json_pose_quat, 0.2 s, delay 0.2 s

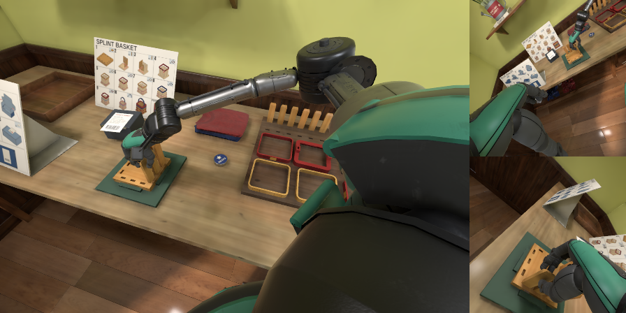R 534 -138 115, 7 1 -100, 86 51 7, 15, tips 15 31 124, 24 61 125, 7 62 125, -10 42 58, -22 40 53. L 361 457 487, 0 1 -100, -66 75 1, 96, tips 15 12 123, 21 -106 124, 4 -106 125, -13 -107 122, -28 -104 102. Base. Head -44 45. Camera 85 -56 566, 47 -49 -73, -69 -72 4
{"right": {"position": [0.534, -0.138, 0.115], "rotation": [0.026, 0.495, 0.868, 0.023], "gripper": 0.015, "thumb": [0.015, 0.031, 0.124], "index": [0.024, 0.061, 0.125], "middle": [0.007, 0.062, 0.125], "ring": [-0.010, 0.042, 0.058], "little": [-0.022, 0.040, 0.053]}, "left": {"position": [0.361, 0.457, 0.487], "rotation": [0.001, -0.351, 0.936, 0.005], "gripper": 0.096, "thumb": [0.015, 0.012, 0.123], "index": [0.021, -0.106, 0.124], "middle": [0.004, -0.106, 0.125], "ring": [-0.013, -0.107, 0.122], "little": [-0.028, -0.104, 0.102]}, "base": [0.000, 0.000, 0.000], "head": [-0.765, 0.778]}

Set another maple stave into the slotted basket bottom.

{"right": {"position": [0.532, -0.144, 0.145], "rotation": [0.026, 0.501, 0.865, 0.022], "gripper": 0.020, "thumb": [0.015, 0.030, 0.124], "index": [0.024, 0.064, 0.125], "middle": [0.007, 0.064, 0.125], "ring": [-0.010, 0.042, 0.063], "little": [-0.022, 0.039, 0.057]}}
